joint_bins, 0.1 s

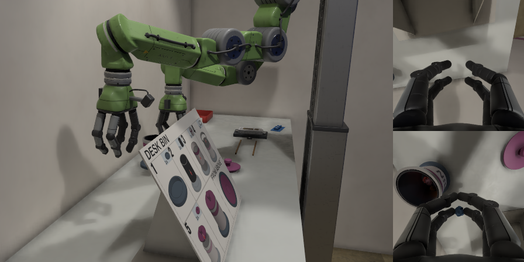R joints -49 22 13 69 137 127 15, 407 193 125, 0 6 -100, -99 17 1, 0, tips 18 -7 144, 18 5 143, -18 17 146, -18 -15 147. L joints 52 15 61 25 140 123 -16, 416 610 211, 6 -1 -100, 21 98 0, 26, tips 19 21 146, 18 -21 147, -18 -21 147, -18 21 146. Torso joints 843. Base. Camera 61 1347 465, 21 -94 -26, -97 -22 2

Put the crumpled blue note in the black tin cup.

136 133 128 123 128 128 120 0 128 128 128 128 128 128 128 128 128 128 128 128 128 128 128 128 128 128 128 53 128 128 128 128 128 128 128 128 128 128 128 128 128 128 128 128
